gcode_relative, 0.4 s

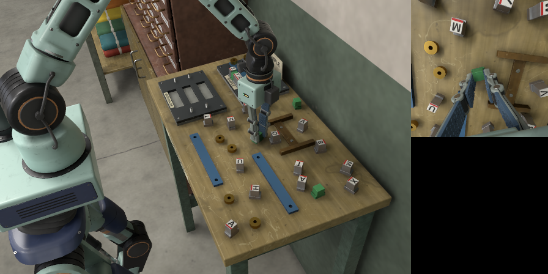R 525 12 893, -1 0 -100, 93 38 0, 20. Base. Camera 182 -706 1622, 19 71 -68, 94 -34 -9

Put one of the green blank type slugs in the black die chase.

G91 G1 X-0.2 Y1.4 Z20.3 A0.0 B0.0 C0.0 S15.4
